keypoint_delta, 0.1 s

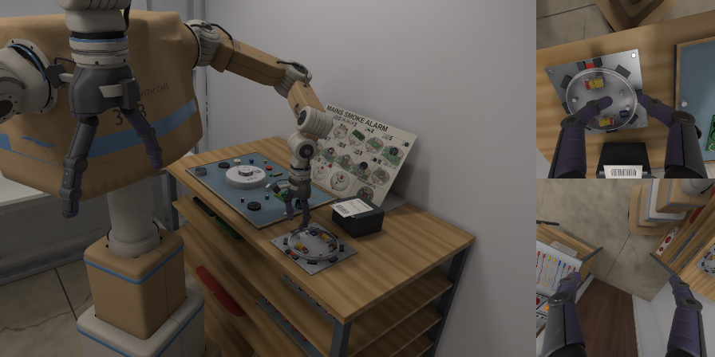R -182 243 461, 0 100 0, 44 0 90, 126, tips 0 -74 146, 0 74 147. L 111 637 995, 1 100 0, -47 1 88, 38, tips 0 28 146, 0 -27 146. Base. Camera 707, 2 45 89, 100 -5 0

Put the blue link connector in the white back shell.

R500500502500499499500499499i500500500 L485497561505500508489501492t500501501i500499500 B500500500
